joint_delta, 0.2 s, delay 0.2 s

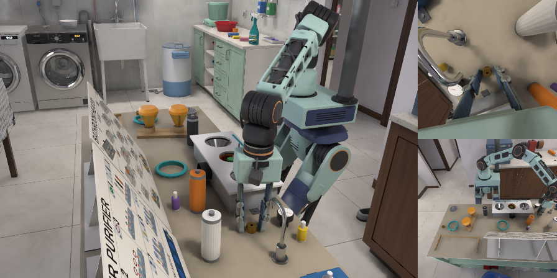R joints -64 63 -27 60 27 62 -39, 436 507 845, 1 0 -100, 97 -22 1, 37. Torso joints 352. Base. Camera 753 1117 1361, -29 -86 -41, -95 31 2

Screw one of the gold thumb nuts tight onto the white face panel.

R500500500500500500500475 B500500500
